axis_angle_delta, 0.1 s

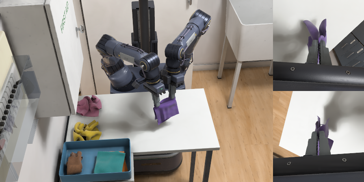R 540 26 1049, 15 12 -98, -83 -52 -19, 3. L 493 102 1049, 25 -6 -97, 82 54 18, 3. Base. Camera 1709 -53 2169, -75 -1 -66, 3 100 -5

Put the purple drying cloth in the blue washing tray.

right position: 0.7 -1.3 0.8; rotation: 0.22 -0.41 -0.88 9.4; gripper: 0.0
left position: 1.9 -0.7 0.8; rotation: 0.16 -0.48 -0.86 9.3; gripper: 0.0
base: 0.0 0.0 0.0
